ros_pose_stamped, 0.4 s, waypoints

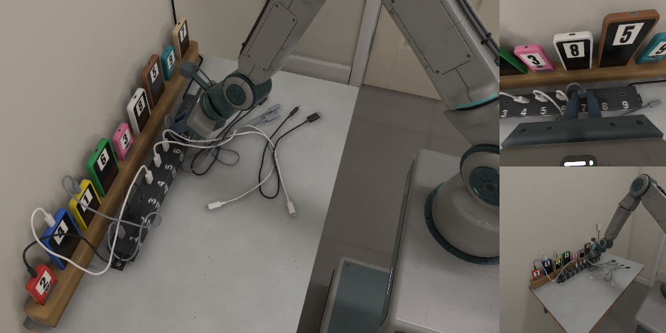R 646 -91 63, 69 1 -72, 2 -100 0, 15. Base. Camera 281 528 891, 18 -55 -81, -95 -31 -1
pose: {position: {x: 0.6463, y: -0.0914, z: 0.0632}, orientation: {x: -0.927, y: -0.008, z: -0.374, w: 0.001}}
gripper: {position: 0.0150}
base: {forward: 0.0000, left: 0.0000, turn_left: 0.000}

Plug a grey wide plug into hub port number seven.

pose: {position: {x: 0.6466, y: -0.0917, z: 0.0576}, orientation: {x: -0.927, y: -0.011, z: -0.374, w: 0.002}}
gripper: {position: 0.0000}
base: {forward: -0.0001, left: 0.0000, turn_left: 0.000}
